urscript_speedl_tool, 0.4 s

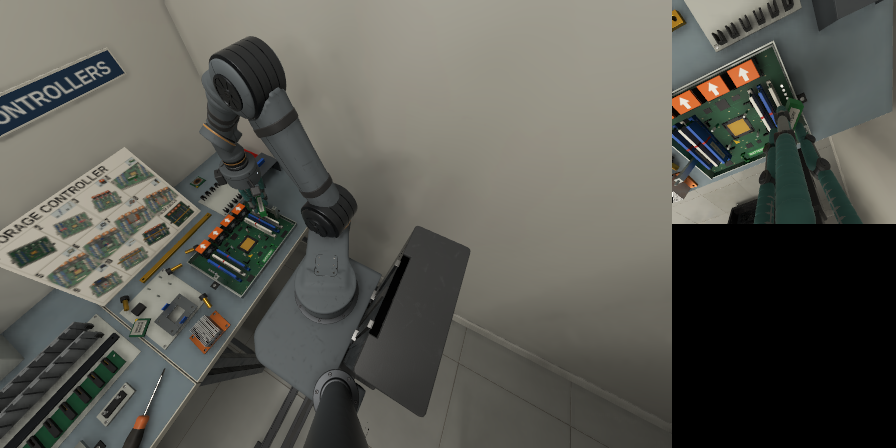R -276 650 467, 0 100 1, 17 -1 98, 33. Base. Camera 752, 0 86 51, 100 0 0

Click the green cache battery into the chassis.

speedl(in_tool([-0.091, -0.229, 0.002, 0.00, -0.03, 1.36]), a=5)
rq_move(206)
set_base([0.000, 0.000, 0.000])
